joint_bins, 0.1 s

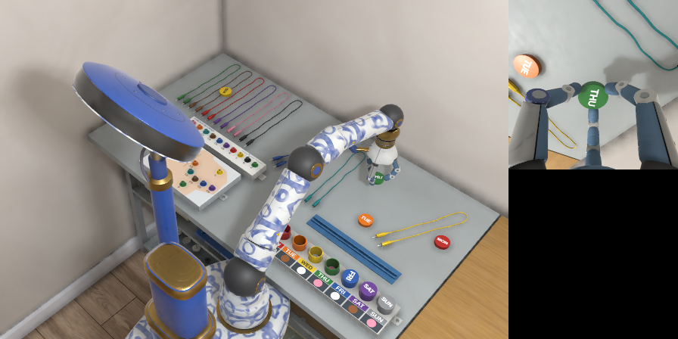R joints -8 43 -23 57 15 82 -19, 636 -36 71, 0 0 -100, 99 13 0, 41, tips 0 -28 145, 24 14 145, -25 15 145. Torso joints 345. Base. Camera -616 -625 1487, 52 46 -73, 68 -74 2

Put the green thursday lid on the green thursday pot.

120 114 120 152 127 119 123 47 128 128 128 128 128 128 128 128 128 128 128 128 128
